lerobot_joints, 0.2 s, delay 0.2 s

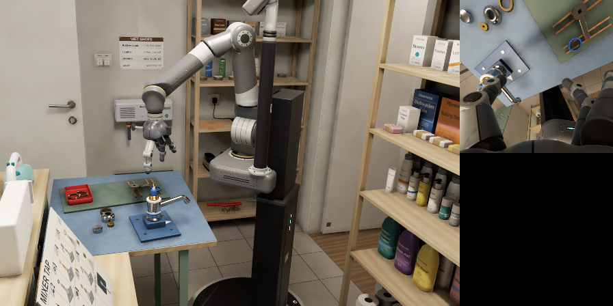R joints -84 4 -43 126 -13 60 103, 345 261 209, -1 0 -100, 17 -99 0, 113, tips 0 -72 176, 30 124 157, 0 64 178, -30 125 157. Torso joints 773. Base. Camera -563 1661 834, 37 -87 -33, -91 -40 5
{"j1.pos": -84.0, "j2.pos": 3.8, "j3.pos": -42.7, "j4.pos": 126.3, "j5.pos": -12.8, "j6.pos": 60.0, "j7.pos": 103.5, "grip.pos": 74, "thumb_x.pos": 0.0, "thumb_y.pos": -72.4, "thumb_z.pos": 176.4, "index_x.pos": 30.3, "index_y.pos": 124.4, "index_z.pos": 157.0, "middle_x.pos": 0.0, "middle_y.pos": 63.5, "middle_z.pos": 178.2, "ring_x.pos": -30.3, "ring_y.pos": 124.9, "ring_z.pos": 156.9, "t1.pos": 773.0, "forward.pos": 0.0, "left.pos": 0.0, "turn_left.pos": 0.0}

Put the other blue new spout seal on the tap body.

{"j1.pos": -76.1, "j2.pos": 13.3, "j3.pos": -49.5, "j4.pos": 130.3, "j5.pos": 1.0, "j6.pos": 49.2, "j7.pos": 98.8, "grip.pos": 55, "thumb_x.pos": 0.0, "thumb_y.pos": -59.4, "thumb_z.pos": 176.3, "index_x.pos": 30.3, "index_y.pos": 124.2, "index_z.pos": 157.2, "middle_x.pos": 0.0, "middle_y.pos": 44.3, "middle_z.pos": 178.1, "ring_x.pos": -30.3, "ring_y.pos": 124.3, "ring_z.pos": 156.5, "t1.pos": 773.4, "forward.pos": -0.1, "left.pos": 0.1, "turn_left.pos": 0.0}
